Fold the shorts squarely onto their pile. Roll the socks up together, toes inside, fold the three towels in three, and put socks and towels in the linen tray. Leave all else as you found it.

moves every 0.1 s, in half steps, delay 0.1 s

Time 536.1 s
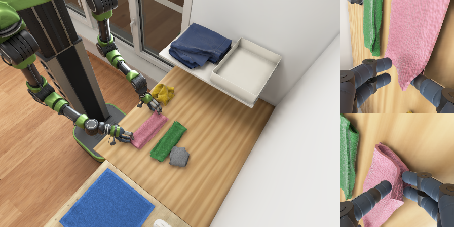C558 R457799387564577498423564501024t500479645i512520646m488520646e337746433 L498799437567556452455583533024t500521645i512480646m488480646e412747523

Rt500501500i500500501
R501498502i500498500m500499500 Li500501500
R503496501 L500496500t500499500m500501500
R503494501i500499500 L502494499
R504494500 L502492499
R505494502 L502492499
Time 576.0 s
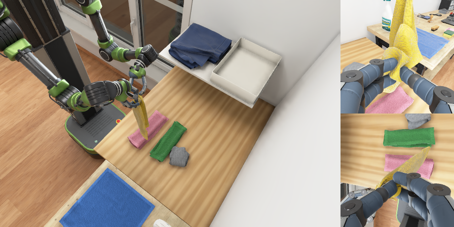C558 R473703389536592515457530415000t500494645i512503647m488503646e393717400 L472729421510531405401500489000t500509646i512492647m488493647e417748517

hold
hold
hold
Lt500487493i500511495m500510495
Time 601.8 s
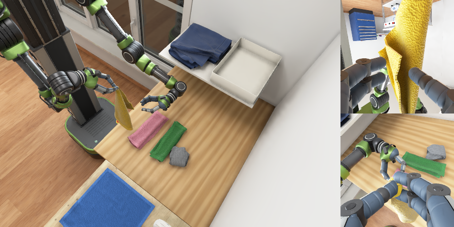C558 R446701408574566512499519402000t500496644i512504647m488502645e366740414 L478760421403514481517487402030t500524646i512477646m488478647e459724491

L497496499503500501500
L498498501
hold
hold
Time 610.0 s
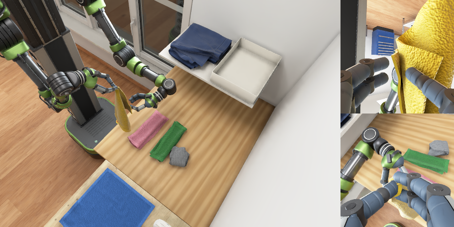C558 R446701408574566513499520402000t500496644i512504647m488501645e366740414 L460758423406535501498496400022t500520645i512481646m488481647e444735494

L472508504
L472510504
L472510504
L474508503
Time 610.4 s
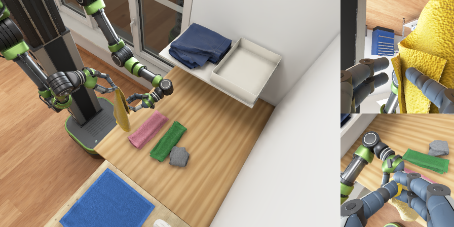C558 R445701408574566513499520402000t500496644i512504647m488501645e366740414 L455760424406535501497496400022t500520645i512481646m488481647e441737495

L476506502
L482504501
L489502501
hold
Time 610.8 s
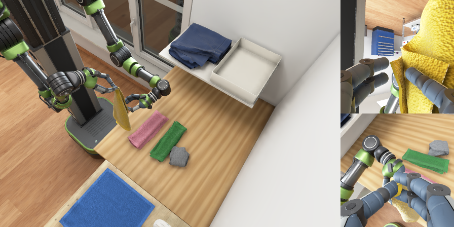C558 R445701408574566513499520402000t500496644i512504647m488501645e366740414 L452761424406535501498496400022t500520645i512481646m488481647e438738496

hold
hold
hold
hold
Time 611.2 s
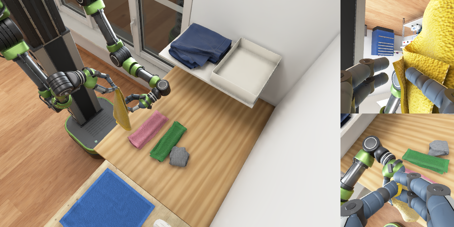C558 R446701408574566513499520402000t500496644i512504647m488501645e366740414 L452761424406535501498496400022t500520645i512481646m488481647e438738496

hold
hold
hold
hold
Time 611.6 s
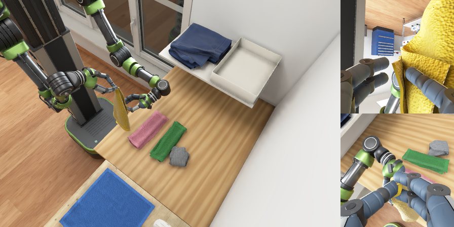C558 R445701408574566513499520402000t500496644i512504647m488501645e366740414 L452761424406535501498496400022t500520645i512481646m488481647e438738496

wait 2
Lt500496500i500505500m500505500
hold
Lm500505500
Lt500496500i500505500m500505500
Lt500496500i500505500m500505500
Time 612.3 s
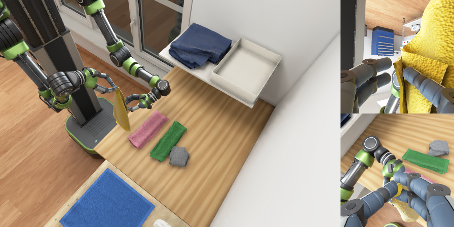C558 R445701408574566513499520402000t500496644i512504647m488501645e366740414 L452761424406535501498496400013t500516645i512485646m488486647e438738496

Lm500505500
Lt500496501i500505500m500505500
Lt500496501i500505500m500505500
Lt500496500i500505500m500505500
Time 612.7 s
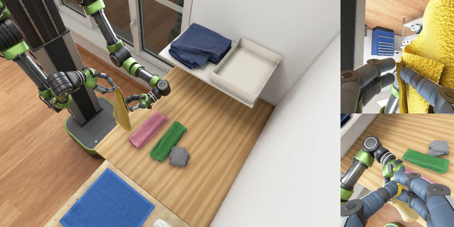C558 R445701408574566513499520402000t500496644i512504647m488501645e366740414 L452761424406535501498496400004t500512645i512490647m488491647e438738496

Lt500494500i500505500m500506500
Lt500494500i500505500m500506500
Li500505500
Lt500493499i500506500m500506499
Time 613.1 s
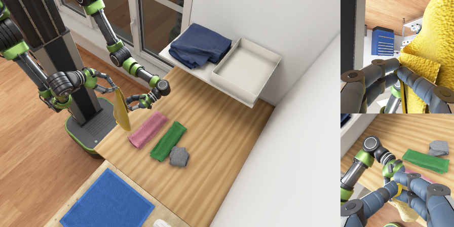C558 R445701408574566513499520402000t500496644i512504647m488501645e366740414 L452761424406535501498496400000t500508647i512495647m488495648e438738496

Lt500486493i500510495m500512494
Lt500475485i500519490m500521489
Lt500466477i500526484m500528483
Lt500468478
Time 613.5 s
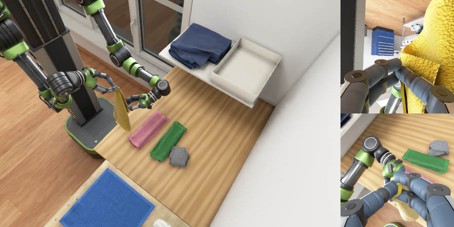C558 R445701408574566513499520402000t500496644i512504647m488501645e366740414 L452761424406535501498496400000t500505646i512498647m488497647e438738496

hold
hold
hold
hold
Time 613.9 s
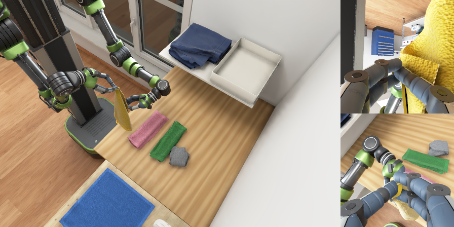C558 R445701408574566513499520402000t500496644i512504647m488501645e366740414 L452761424406535501498496400000t500505646i512498647m488498647e438738496

hold
L499498503499498498500t500472481i500522487m500523486
L502498503497496499500t500486490i500509493m500510493
L507496505496490497500t500505498i500492499m500493498
L511494508494488497500t500513500i500485500m500485500
L514494508493486495500t500515501i500484501m500483500
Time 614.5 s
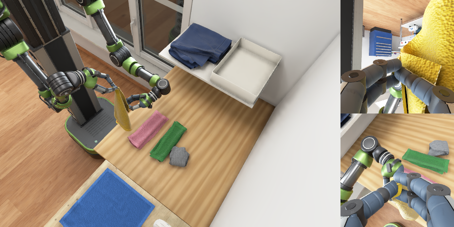C558 R445701408574566513499520402000t500496644i512504647m488501645e366740414 L454760424407536496502494400000t500508644i512493645m488493646e437739498

L514492508493484495500t500514502m500486501
L513494507493484495500t500505500i500495500m500495500
L513494507493484495500i500499500
L510494506494488497500t500498500i500501500m500502500
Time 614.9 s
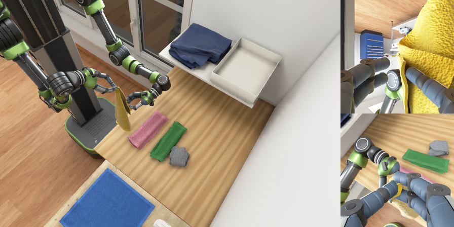C558 R445701408574566513499520402000t500496644i512504647m488501645e366740414 L456760425409539486510489401022t500520645i512482646m488481646e435741502

L507496505494490497500
L504496503
hold
L501498502500498500500
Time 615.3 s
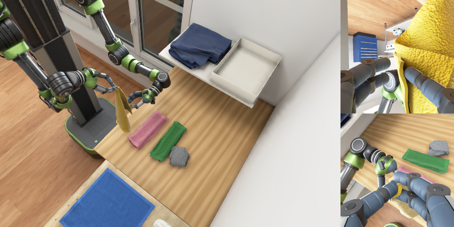C558 R446701408574566513499520402000t500496644i512504647m488501645e366740414 L457759425410540481515486402019t500519645i512483646m488483646e434742503

hold
hold
hold
hold
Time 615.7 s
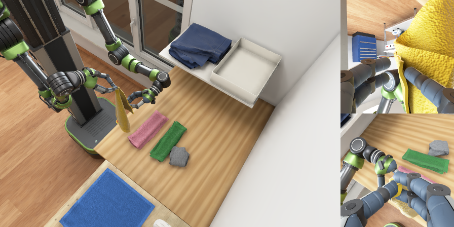C558 R446701408574566513499520402000t500496644i512504647m488501645e366740414 L458759426410539481515487402019t500519646i512483646m488483646e434742503

hold
hold
hold
hold
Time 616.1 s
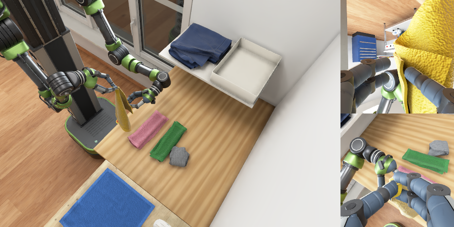C558 R446701408574566513499520402000t500496644i512504647m488501645e366740414 L458759426410539481515487402019t500519646i512483646m488483646e434742503

hold
hold
hold
hold
hold
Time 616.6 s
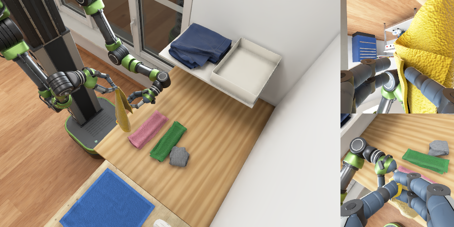C558 R446701408574566513499520402000t500496644i512504647m488501645e366740414 L458759426410539481515487402019t500519646i512483646m488483646e434742503

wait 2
L496498500
L494500497
L490500494
L487500493
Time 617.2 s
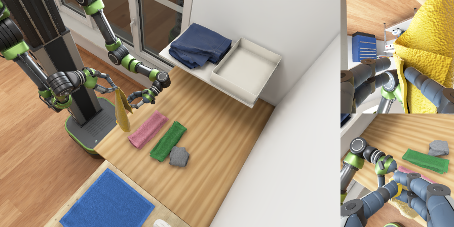C558 R446701408574566513499520402000t500496644i512504647m488501645e366740414 L457759425410539481515487402019t500519646i512483646m488483646e434742503

L485502494
L485502497
L484504500
L484504500
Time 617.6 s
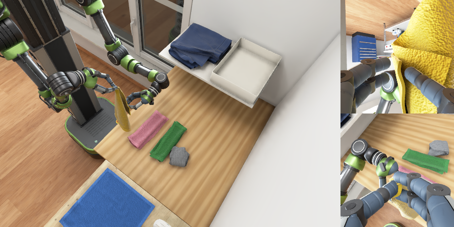C558 R445701408574566513499520402000t500496644i512504647m488501645e366740414 L455760424410539481515487402019t500519646i512483646m488483646e433742503

L484504500
L484502500
L487502501
L489502501
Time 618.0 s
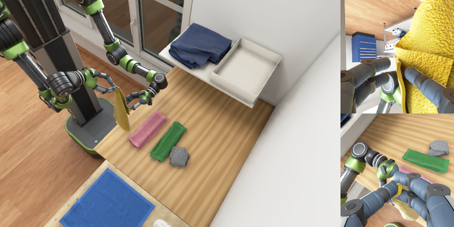C558 R445701408574566513499520402000t500496644i512504647m488501645e366740414 L453761424410539481515487402019t500519646i512483646m488483646e431743504

hold
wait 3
L496500500
L491500500
L488502500
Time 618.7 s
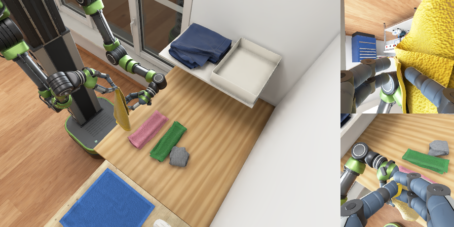C558 R446701408574566513499520402000t500496644i512504647m488501645e366740414 L452761424410539481515487402019t500519646i512483646m488483646e430743504

L487502501
L484504500
L484504500
L486504499
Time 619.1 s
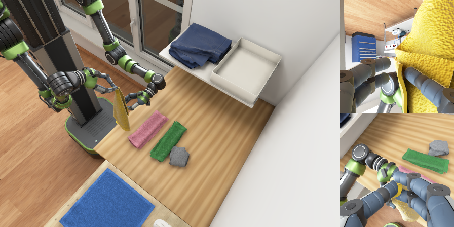C558 R445701408574566513499520402000t500496644i512504647m488501645e366740414 L450762424410539481515487402019t500519646i512483646m488483646e429744505

L488502500
hold
hold
hold
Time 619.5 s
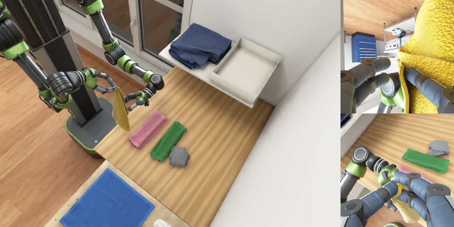C558 R445701408574566513499520402000t500496644i512504647m488501645e366740414 L448762423410539481515487402019t500518646i512483646m488483646e428744505

hold
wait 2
Lt500496500i500503500m500504500
Lt500495500i500504500
Lt500495500i500504500m500504500
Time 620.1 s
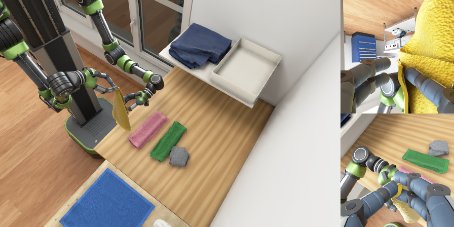C558 R445701408574566513499520402000t500496644i512504647m488501645e366740414 L448762423410539481515487402016t500517646i512484646m488484646e428744505

Lt500495500i500504500m500504500
Lt500495500i500504500m500504500
Lt500495500i500504500m500504500
Lt500495500i500504500m500505500
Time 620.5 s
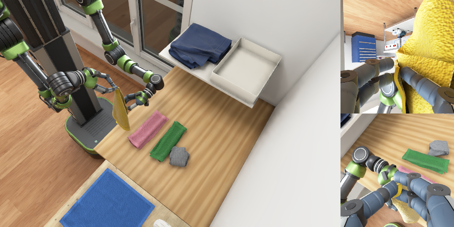C558 R445701408574566513499520402000t500496644i512504647m488501645e366740414 L448762423410539481515487402005t500511646i512488646m488489646e428744505

Lt500495500i500504500m500505500
Lt500495500i500505500m500505500
Lt500494500i500505500m500506500
Lt500498499i500506500m500507499
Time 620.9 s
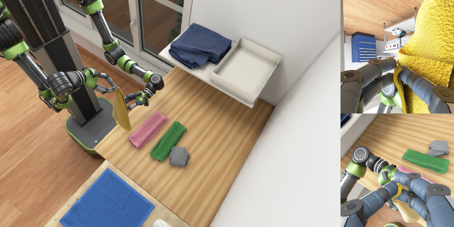C558 R445701408574566513499520402000t500496644i512504647m488501645e366740414 L448762423410539481515487402000t500508647i512491647m488491648e428744505

Li500507499m500508498
Li500508499m500504498
Lt500488495i500507496m500508496
Lt500476488i500515492m500516492
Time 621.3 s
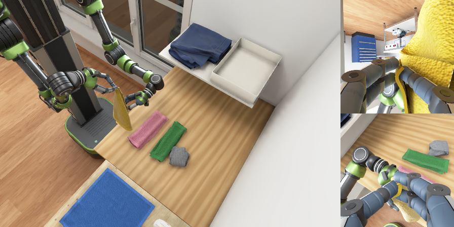C558 R445701408574566513499520402000t500496644i512504647m488501645e366740414 L448762423410539481515487402000t500511647i512494648m488493648e428744505

Lt500466479i500522486m500524486
Lt500465477i500525485m500526485
hold
Lt500467478
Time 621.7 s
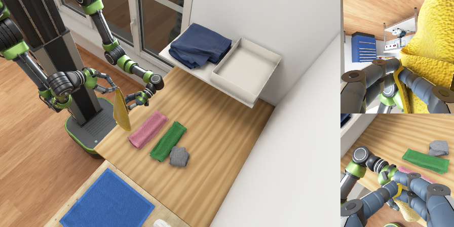C558 R445701408574566513499520402000t500496644i512504647m488501645e366740414 L448762423410539481515487402000t500507646i512495647m488494647e428744505

hold
hold
hold
hold
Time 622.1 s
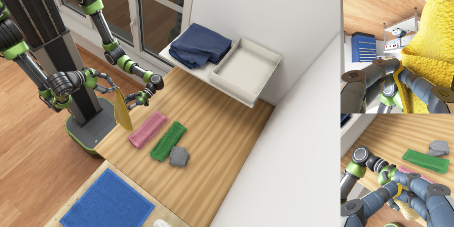C558 R445701408574566513499520402000t500496644i512504647m488501645e366740414 L448762423410539481515487402000t500507646i512495647m488494647e428744505

hold
hold
hold
hold
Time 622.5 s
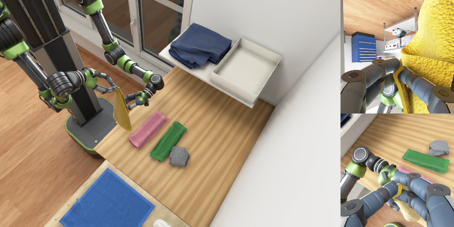C558 R445701408574566513499520402000t500496644i512504647m488501645e366740414 L448762423410539481515487402000t500507646i512495647m488494647e428744505

hold
hold
hold
hold
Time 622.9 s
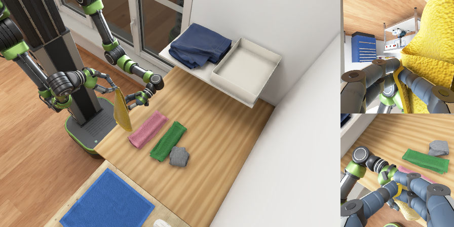C558 R445701408574566513499520402000t500496644i512504647m488501645e366740414 L448762423410539481515487402000t500507646i512495647m488494647e428744505

hold
hold
hold
hold
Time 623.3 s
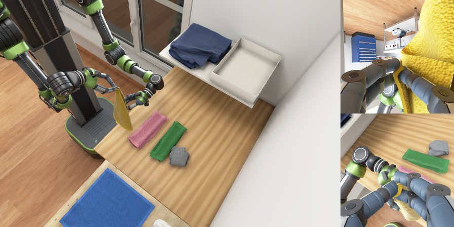C558 R445701408574566513499520402000t500496644i512504647m488501645e366740414 L448762423410539481515487402000t500507646i512495647m488494647e428744505

hold
hold
hold
hold
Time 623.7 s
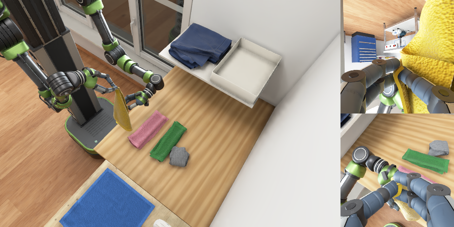C558 R445701408574566513499520402000t500496644i512504647m488501645e366740414 L448762423410539481515487402000t500507646i512495647m488494647e428744505

hold
R498498501502506503500 L506492506499500494500
R499498498504510507500 L511482512499500489500
R503500496507518512500 L522470520496500481500
R503500494509524516500 L531462526497500474500
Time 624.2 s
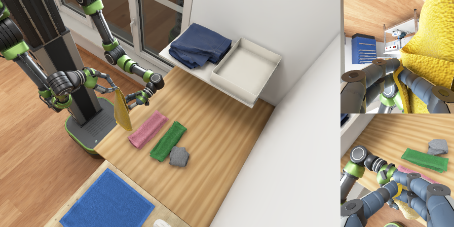C558 R446701408573568511495521402000t500496644i512504647m488501645e367739414 L449761424412543480515486402000t500507646i512495647m488494647e428744506

R503502494510528517500 L536456528497500470500
R505502493510530517500 L537454530496500468500
R505504493510530517500 L537456530496500468500
R504504491509530520500 L536458528496500468500
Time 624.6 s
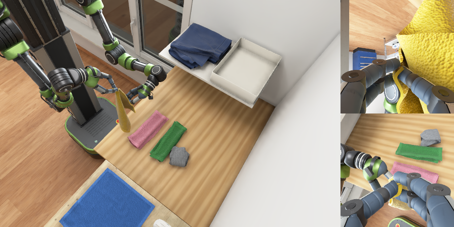C558 R447702406567574504478525406000t500496644i512504647m488501645e369738414 L456754429420557479512481403000t500507646i512495646m488494647e429744507

R504504491509530520500 L534462529499498469500
R504506491509530520500 L534462527503496469500
R504508491511530519500 L534466527507494468500
R504510491511530519500 L534466524510492469500
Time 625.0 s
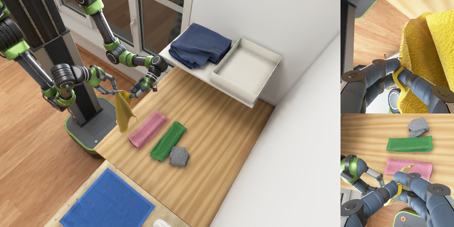C558 R448704404556583497456526414000t500496644i512504647m488501645e373737414 L463748434434572478510480403000t500507646i512495646m488494647e431744507

R504512491511530519500 L533468525510492469500
R504512491509530520500 L532470524510492469500
R504514491509530520500 L531470522510492469500
R504516491509530520500 L530470520511492471500
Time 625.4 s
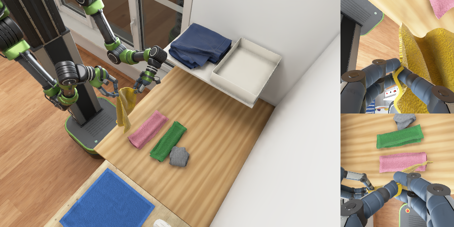C558 R448706403547588493441525423000t500496644i512504647m488501645e376736415 L468743437447583480511483402000t500507646i512495646m488494647e433743506

R504520491510528517500 L530472520512490473500
R504522491510528517500 L529472518512488473500
R506526490509530520500 L528474517513488474500
R506528490509530520500 L527474515515488473500
